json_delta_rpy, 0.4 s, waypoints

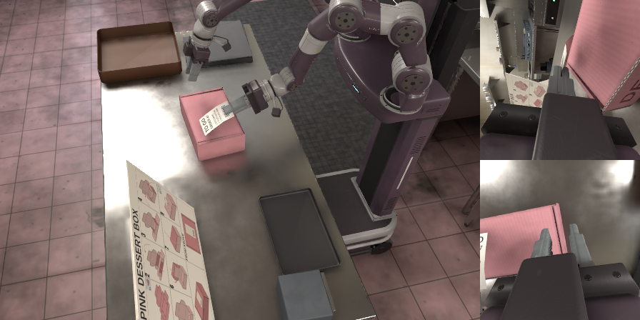R 671 -124 162, 31 2 -95, 9 -100 1, 30. L 586 71 151, 93 9 -34, -34 -3 -94, 0. Base. Camera 791 1061 1086, -16 -63 -76, -97 23 1

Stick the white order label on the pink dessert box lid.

{"right": {"position": {"x": 0.0, "y": -0.2, "z": -0.1}}, "left": {"position": {"x": 12.4, "y": -86.6, "z": -10.4}, "rotation": {"roll": -0.1, "pitch": 0.0, "yaw": -0.3}}, "base": {"forward": 0.0, "left": -0.1, "turn_left": 0.0}}
